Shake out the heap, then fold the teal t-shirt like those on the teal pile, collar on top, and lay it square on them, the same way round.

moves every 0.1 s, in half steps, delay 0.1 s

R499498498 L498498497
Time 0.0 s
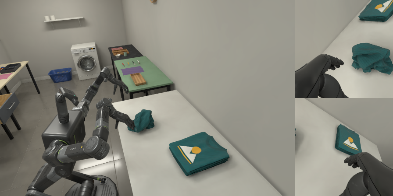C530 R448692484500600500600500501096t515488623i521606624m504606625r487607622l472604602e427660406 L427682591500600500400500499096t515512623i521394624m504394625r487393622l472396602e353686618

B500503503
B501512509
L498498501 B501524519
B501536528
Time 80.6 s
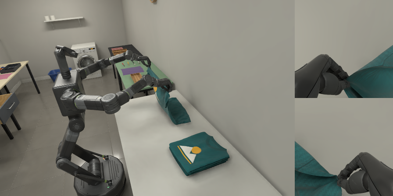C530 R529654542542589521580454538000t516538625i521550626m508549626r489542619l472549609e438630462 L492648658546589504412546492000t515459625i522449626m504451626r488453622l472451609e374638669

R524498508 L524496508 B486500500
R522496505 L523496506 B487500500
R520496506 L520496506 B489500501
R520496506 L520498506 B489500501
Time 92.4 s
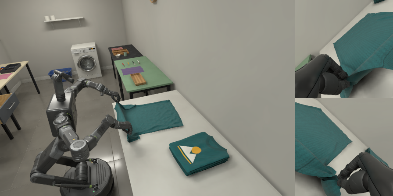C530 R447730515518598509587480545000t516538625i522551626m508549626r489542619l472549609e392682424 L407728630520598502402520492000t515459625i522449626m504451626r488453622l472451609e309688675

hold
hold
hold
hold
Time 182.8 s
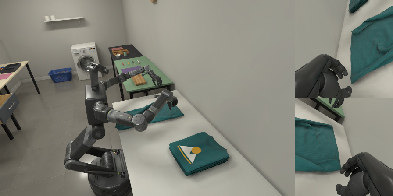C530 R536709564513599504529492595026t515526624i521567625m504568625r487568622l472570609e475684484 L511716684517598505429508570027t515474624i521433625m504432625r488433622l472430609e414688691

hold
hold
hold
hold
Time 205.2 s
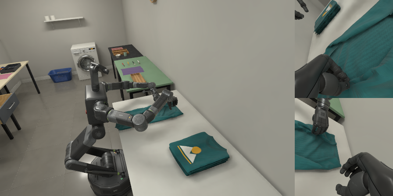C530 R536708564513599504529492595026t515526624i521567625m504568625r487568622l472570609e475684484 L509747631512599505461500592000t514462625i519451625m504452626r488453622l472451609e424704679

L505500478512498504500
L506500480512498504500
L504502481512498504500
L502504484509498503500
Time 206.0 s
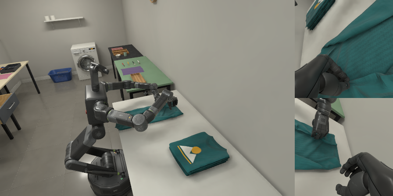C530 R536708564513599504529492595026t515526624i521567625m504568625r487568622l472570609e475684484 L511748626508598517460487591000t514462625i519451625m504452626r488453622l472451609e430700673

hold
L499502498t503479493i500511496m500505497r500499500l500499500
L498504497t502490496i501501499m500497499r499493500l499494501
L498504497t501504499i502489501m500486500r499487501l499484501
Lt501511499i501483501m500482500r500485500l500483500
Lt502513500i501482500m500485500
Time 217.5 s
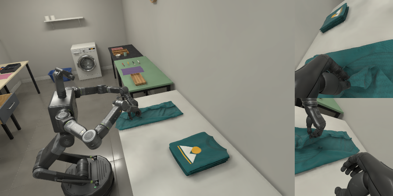C530 R459708535505600507560491579039t515520624i521574625m504574625r487575622l472577609e403684448 L449738599502600497423504564000t515462626i522448626m504449626r488453622l472451609e365701656

L524498478516500518500
L524506478516500518500
L522510479516500518500
L520514480516500518500
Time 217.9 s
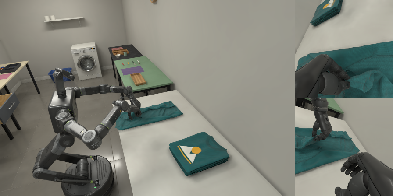C530 R459708535505600507560491579039t515520624i521574625m504574625r487575622l472577609e403684448 L454738595489599509424486564000t515462626i522448626m504449626r488453622l472451609e374695644

L521514482515500516500
L520518483514500515500
L515520483511500514500e530478417
L514522484511500514500e523476409
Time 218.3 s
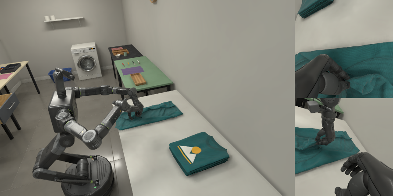C530 R459708535505600507560491579039t515520624i521574625m504574625r487575622l472577609e403684448 L458741591477596519427470561000t515462626i522448626m504449626r488453622l472451609e382691629

L516520488512500511500
L512518490510500508500
L504514495506500506500
L497506499
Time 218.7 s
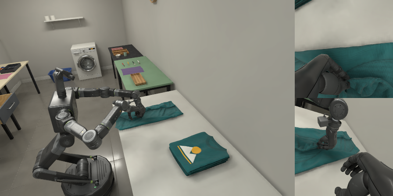C530 R459708535505600507560491579039t515520624i521574625m504574625r487575622l472577609e403684448 L461746588469591526430460559000t515462626i521448626m504449626r488453622l472451609e386688610

hold
hold
hold
L496498500
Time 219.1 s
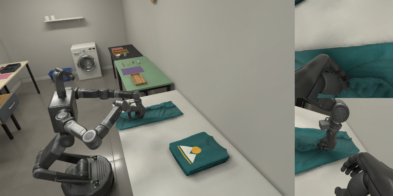C530 R459708535505600507560491579039t515520624i521574625m504574625r487575622l472577609e403684448 L462747588468591527431458559000t515462626i521448626m504449626r488453622l472451609e386687604

Le500496471
hold
hold
hold
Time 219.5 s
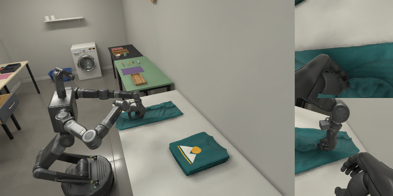C530 R459708535505600507560491579039t515520624i521574625m504574625r487575622l472577609e403683448 L462747588468591527431458559000t515462626i521448626m504449626r488453622l472451609e386687601

hold
hold
hold
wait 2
L494498502500500500500
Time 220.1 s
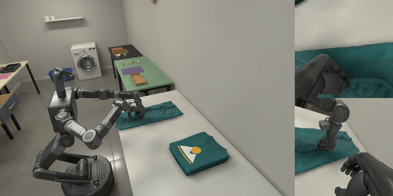C530 R459708535505600507560491579039t515520624i521574625m504574625r487575622l472577609e403684448 L462747588468591527431458558000t515462626i521448626m504449626r488453622l472451609e386687601

hold
Lt502477491
Lt502486494i499505497m500500498r499495500l499495501
Lt501501497i500493499m500491499r500488500l499486501
Lt500510499i500486500m500485500r500484501l499484501
Lt500512500i500484500m500487500r501489500l501486499
Li499490500r500492499
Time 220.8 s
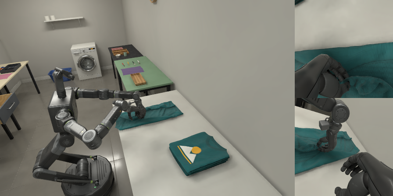C530 R459708535505600507560491579039t515520624i521574625m504574625r487575622l472577609e403684448 L462747588468591527431458558013t515466624i521439626m504438625r487440623l471437610e386687601

Lt500504500i500497500m500498500r500495499l501496499
Li500501500
hold
hold
hold
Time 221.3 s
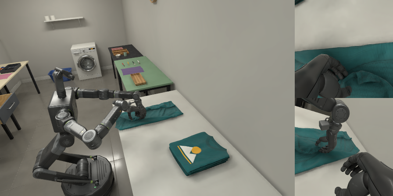C530 R459708535505600507560491579039t515520624i521574625m504574625r487575622l472577609e403684448 L462747588468591527431458558024t515473624i521434626m504434625r487433622l472431609e386687601

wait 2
L498496497499500498500e502500503
L500492493498500497500e501502513
L502486489496500493500e502502532
L501480487492500491500e499500550
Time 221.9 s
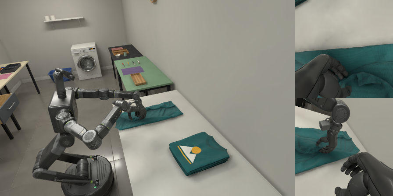C530 R459708535505600507560491579039t515520624i521574625m504574625r487575622l472577609e403684448 L462746587469591526430459559024t515473624i521434626m504434625r487433622l472431609e386687602

L496474493490498488500e496498579
L490466499488496484500
L482456505485496484500
L474450507485496484500
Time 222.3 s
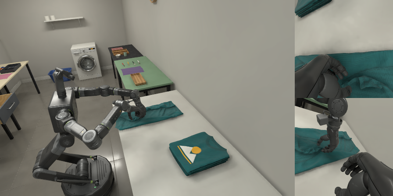C530 R459708535505600507560491579039t515520624i521574625m504574625r487575622l472577609e403684448 L462741585477595519426470560024t515473624i521434626m504434625r487433622l472431609e385687617

L470448512488496484500
L469452515489496486500
L473462513491496489500
L479472511493498493500
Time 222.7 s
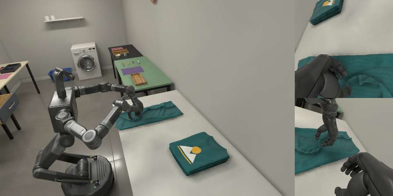C530 R458708535505600507560491579039t515520624i521574625m504574625r487575622l472577609e403684448 L457732587487599510422483560024t515473624i521434626m504434625r487433622l472431609e380685636

L487484506
hold
hold
hold
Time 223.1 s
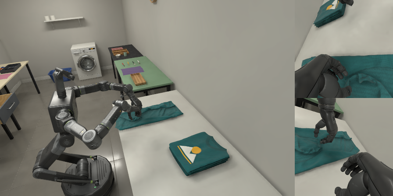C530 R459708535505600507560491579039t515520624i521574625m504574625r487575622l472577609e403684448 L456730588489599508421486560024t515473624i521434626m504434625r487433622l472431609e377685641

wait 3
L497498502
hold
hold
L497498502 B496500500
B483500500
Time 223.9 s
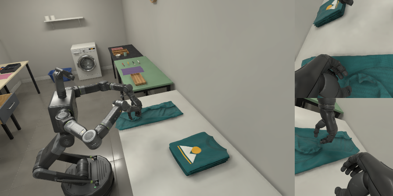C530 R459708535505600507560491579039t515520624i521574625m504574625r487575622l472577609e403684448 L456730588489599508421486560024t515473624i521434626m504434625r487433622l472431609e377685641

B467500500
B457500500
B457500500
B466500500
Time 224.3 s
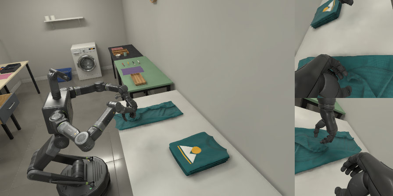C530 R445707530506600507560491579039t515520624i521574625m504574625r487575622l472577609e392684444 L442729584489599508421486560024t515473624i521434626m504434625r487433622l472431609e366685639

B484500500
hold
hold
L505502504
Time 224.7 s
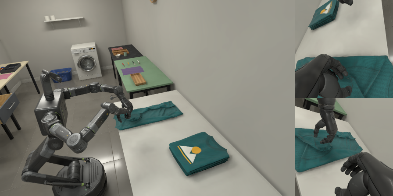C530 R439708529505600507560491579039t515520624i521574625m504574625r487575622l472577609e383684442 L436730582489599508421486560024t515473624i521434626m504434625r487433622l472431609e358685635

hold
hold
hold
hold
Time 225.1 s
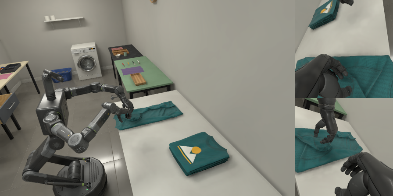C530 R439708529506600507560491579039t515520624i521574625m504574625r487575622l472577609e384684442 L436729582489599508421486560024t515473624i521434626m504434625r487433622l472431609e358685636

hold
hold
hold
R492502505502502499500t500498500i500502500m500502500r500502500l500502500 L486496511498496497500t500502500i500498500m500498500r500498500l500498500
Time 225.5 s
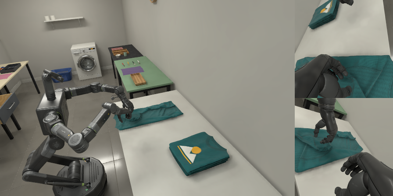C530 R440708529505600507560491579039t515520624i521574625m504574625r487575622l472577609e384684442 L437730582489599508421486560024t515473624i521434626m504434625r487433622l472431609e358685635

R488508510504504495500t500492500i500507500m500507500r500507500l500508500 L476498525496492491500t500507500i500492500m500492500r500492500l500492500
R480518517507506493500i500508500m500508500r500508500 L464500540493486485500t500513500i500487500m500487500r500488500l501489500
R475524521511506491500 L454500551491482482500t500514500i500487500m500487500r500488500l501487500
R472528523511508491500 L448498552489480479500i500491500m500491500r500491500
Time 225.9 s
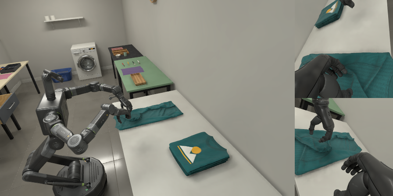C530 R437711531509599510562486577053t515513624i521581625m504581625r487582622l472584609e383685441 L432730587496600505416494555043t515482624i521424626m504424625r487424622l472422609e353686643

R470532524512508490500 L445498552489480479500l500495500
R470534527511508488500 L443500548489478479500
R469536525511508488500 L445502547488478477500
R469536525512510490500 L446504542488478477500
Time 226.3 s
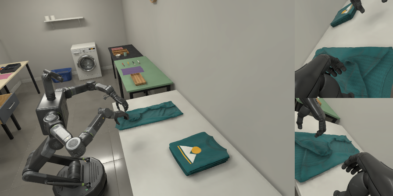C530 R432718536517597518565475572055t515512624i521582625m504583625r487583622l472584609e380689438 L422730597511599497410511541056t515489624i521418626m504418625r487418622l473415609e338690660

R469540525514510489500 L445504540489478479500e422520548
R468540528513510487500 L444506536490478478500
R467540526513508487500 L446510530492478477500
R465544527511510488500 L448520526494478475500
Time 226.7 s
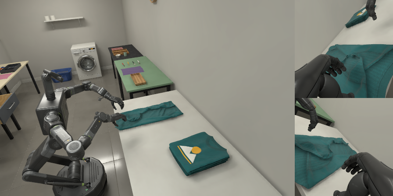C530 R426726542526593525567464565055t515512624i521582625m504583625r487583622l472584609e378695437 L412731605528596493408529526056t515489624i521418626m504418625r487417622l473415609e322695670

R467546526512510485500 L449524524495478474500
R466546529512510485500 L449532521495478474500
R467546526512510485500 L450534518497478476500
R471538521510510489500e493550519 L459530514499482479500
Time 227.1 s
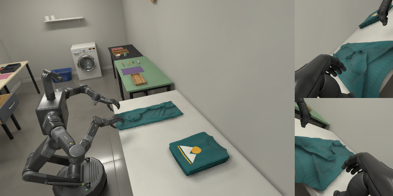C530 R420735548536588530567453557055t515512624i521582625m504583625r487583622l472584609e377706439 L402737609545589495411545510056t515489624i521418626m504418625r487417622l473415609e308704674

R479528516506506491500 L470520509499486484500
R489514509504504495500 L485510503
hold
L500500500500500500500
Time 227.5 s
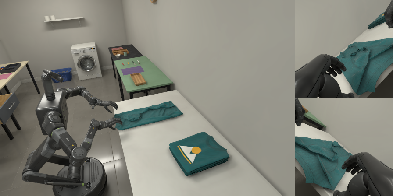C530 R417740551542585533567447552055t515512624i521582625m504583625r487583622l472584609e375714442 L397740611553585498415553503056t515489624i521418626m504418625r487417622l473415609e300711673

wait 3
R499498498
R501500497 L501498497
hold
hold
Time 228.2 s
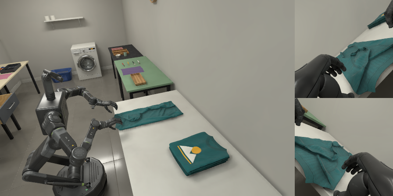C530 R417740550542585533567447552055t515512624i521582625m504583625r487583622l472584609e375714442 L398740611553585498415553503056t515489624i521418626m504418625r487417622l473415609e300711673

hold
R498506501 L499504498
R499514503 L498514497
R502526506 L498526494
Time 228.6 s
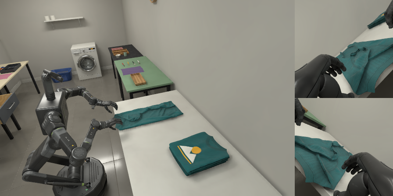C530 R417741550542585533567447552055t515512624i521582625m504583625r487583622l472584609e375714442 L398741611553585498415553503056t515489624i521418626m504418625r487417622l473415609e300711673

R503530508 L497532492e501514494
R500534507 L497534492
R500534507 L498534494
R500530504 L497530495
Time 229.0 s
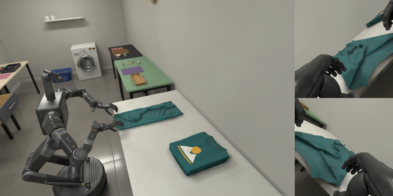C530 R417748552542585533567447552055t515512624i521582625m504583625r487583622l472584609e374718444 L398748610553585498415553503056t515489624i521418626m504418625r487417622l473415609e300714672

R499526503 L498526497
R498518501 L499518498
R497516499 L500518500
R499514498 L500514500
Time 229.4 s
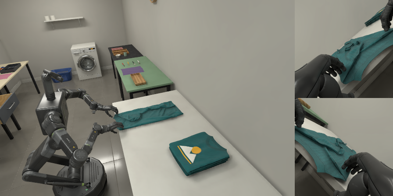C530 R417753553542585533567447552055t515512624i521582625m504583625r487583622l472584609e373721445 L398753609553585498415553503056t515489624i521418626m504418625r487417622l473415609e299717671

R499516498 L497514499
R500512500 L497512499
R500508500 L500508500
L500502500
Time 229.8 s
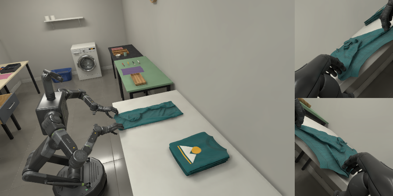C530 R418756553542585533567447552055t515512624i521582625m504583625r487583622l472584609e372723445 L397756609553585498415553503056t515489624i521418626m504418625r487417622l473415609e299719670

hold
Rm500499500
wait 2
R499500498m501499500 L500500500
R499502498 L500502500
R496504498 L497502499
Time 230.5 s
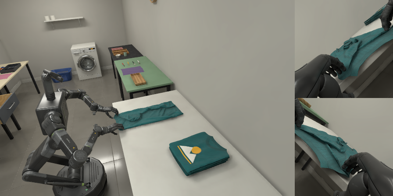C530 R418756552542585533567447552056t515511624i521583625m504583625r487583622l472584609e372723445 L397756609553585498415553503056t515489624i521418626m504417625r487417622l473415609e299719670

R493504497 L494502499
R488502496i500499500m500498500 L491502497
R485502495 L490500495m500501500
R482502495i500498500e498496494 L488500496
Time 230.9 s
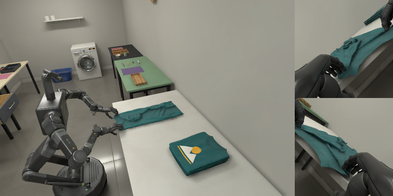C530 R416757552542584533567446552057t515511624i521583625m505584625r487583622l472584609e371723445 L396757609553585498415553503057t515489624i521417626m504416625r487417622l473415609e298719670

R482502495m499496500 L489500498i500501499
R482502495 L489500498
R482502495i500497500 L488500496m500502499
R481502496m500495499 L488500496i499501500m500503499
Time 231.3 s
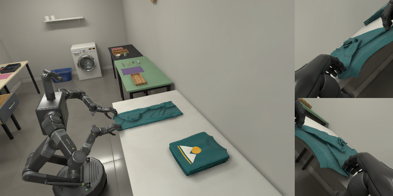C530 R413757551543584533567446552057t515511624i521583625m504584626r487583622l472584609e370723443 L394757608553585498415553503058t515489624i521417625m504416626r487417622l473415609e297720670

R482502495 L490500495
R485502495 L491498497m500503500
R488502496 L493498497i500501500
hold
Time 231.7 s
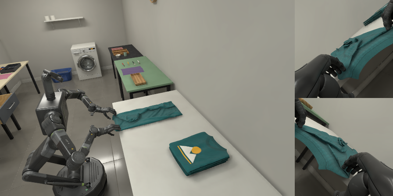C530 R411757550543584533567446552056t515511624i521582625m504583625r487583622l472584609e369723442 L392757607553585498415553503057t515489624i520418625m504417625r487417622l473415609e296720670

Rm501496500 L499500498
Li501501501
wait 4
Rt500501500i500498500r500499500 Lt500499500i500501500r500501500
R498502501t500505500i500495500m500494500r500495500l500496500 L502498499t500495500i500505499m500505500r500505500l500504500
R501500502m500495500 L503496501
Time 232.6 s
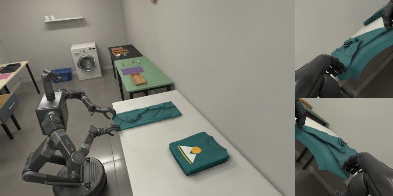C530 R410757550543584533567446552055t515512624i521582625m504582625r487583622l472584609e369723442 L392757607553585498415553503056t515489624i521418626m504418625r487417622l473415609e296720670

R502498503t500505500i500495500m500495500r500495500l500496500 L504496500t500495500i500505500m500505500r500505500l500504500
R502498503t500504500i500495500m500495500r500495500l500496500 L506496501t500496500i500505500m500505500r500505500l500504500
R502498503t500504500i500495500m500494500r500495500l500496500 L506496501t500496500m500505500r500505500l500504500
R502496503i500494500r500495500l500496500 L504494500t500496500i500505500m500505500r500505500l500504500
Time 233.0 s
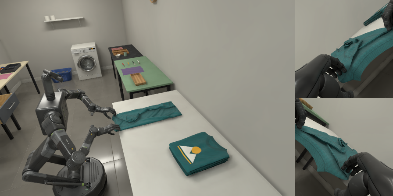C530 R411756550542584533567446552046t515517624i521578626m504579626r487577622l472579609e369723443 L393756607553585498415553503046t515484624i521424625m504422625r487424622l473420609e296720670

R502496503t500504500i500494500m500494500r500495500l500496500 L504494500t500496500i500505500m500505500r500505500l500504500e508494502
R502496503i500494500m500494500r500495500l500496500 L504494500t500496500i500505500m500505500r500505500l500504500e508494502
R502496503t500504500i500494499m500494499r500495500l500495500 L506494501t500496500i500505500m500505500r500505500l500504500e507496500
R502496503t500504500i500493499m500494499r500495500l500495500 L504496500t500496500i500505500m500505500r500505500l500504500e504498500
